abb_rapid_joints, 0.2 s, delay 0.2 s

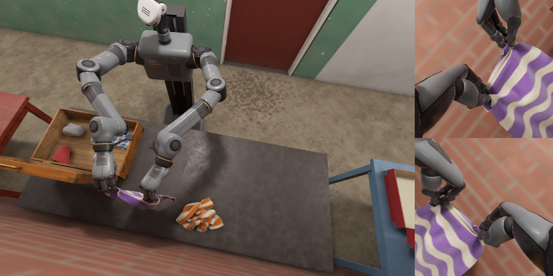R joints 109 43 -93 65 60 -39 51, 834 -65 1263, 57 -4 -82, 80 26 54, 0, tips 18 41 123, 24 55 126, 6 53 125, -13 48 121. L joints 99 42 -82 61 63 -32 34, 850 71 1225, 56 -6 -82, -75 39 -54, 0, tips 15 -39 124, 24 -52 125, 6 -55 126, -13 -47 121. Torso joints 618. Base. Camera 921 273 1999, -39 0 -92, -7 100 3
T_ROB_R: MoveAbsJ [109.0,42.8,-92.7,64.7,59.8,-38.8,51.3], vmax, fine, tool0;
T_ROB_R: g_MoveTo 0.0;
T_ROB_R: Set_thumb [18.1,40.6,122.8];
T_ROB_R: Set_index [24.2,55.1,126.3];
T_ROB_R: Set_middle [5.6,53.1,125.5];
T_ROB_R: Set_ring [-12.6,47.8,121.3];
T_ROB_L: MoveAbsJ [99.3,42.4,-81.7,61.5,63.4,-31.9,34.0], vmax, fine, tool0;
T_ROB_L: g_MoveTo 0.0;
T_ROB_L: Set_thumb [15.1,-39.2,123.7];
T_ROB_L: Set_index [23.9,-51.7,125.3];
T_ROB_L: Set_middle [5.6,-54.6,126.2];
T_ROB_L: Set_ring [-12.6,-47.3,121.3];
Set_torso [618.1];
Set_base [0.0,0.0,0.0];

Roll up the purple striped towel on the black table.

T_ROB_R: MoveAbsJ [108.9,37.9,-92.2,58.0,62.4,-37.6,47.6], vmax, fine, tool0;
T_ROB_R: Set_thumb [23.1,78.0,100.7];
T_ROB_R: Set_index [21.9,23.6,110.3];
T_ROB_R: Set_middle [5.6,39.6,118.0];
T_ROB_R: Set_ring [-12.2,48.0,120.9];
T_ROB_L: MoveAbsJ [98.9,42.0,-81.5,58.3,65.2,-31.3,31.3], vmax, fine, tool0;
T_ROB_L: Set_thumb [23.3,-80.7,99.5];
T_ROB_L: Set_index [21.9,-24.6,111.1];
T_ROB_L: Set_middle [5.6,-39.2,117.8];
T_ROB_L: Set_ring [-12.6,-47.7,121.3];
Set_base [-10.5,0.1,-0.8];
